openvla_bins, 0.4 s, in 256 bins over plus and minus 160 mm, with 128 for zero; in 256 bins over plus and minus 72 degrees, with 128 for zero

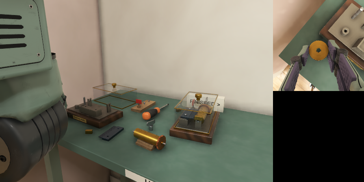R -307 63 771, 0 72 69, 100 -4 4, 40. Base. Camera 1143, -3 -96 -28

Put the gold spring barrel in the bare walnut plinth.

149 83 152 127 106 121 66 128 128 128
